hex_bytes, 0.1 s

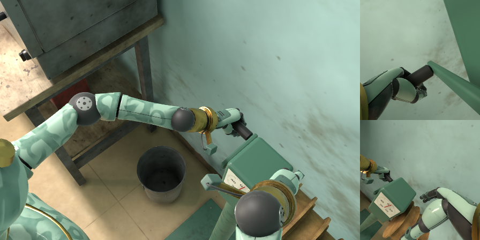R 163 590 177, 0 100 0, 75 0 66, 81, tips 13 -10 103, 18 89 104, 3 90 105. L 163 809 414, 41 91 -10, -73 26 -64, 0, tips 13 -38 103, 17 -46 105, 4 -40 105. Camera 1835, 1 87 49, 100 -1 0

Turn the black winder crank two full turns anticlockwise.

8008048018078038000008008008008008008008008008007B58C68CC800800800FF7800800800800800800800800800
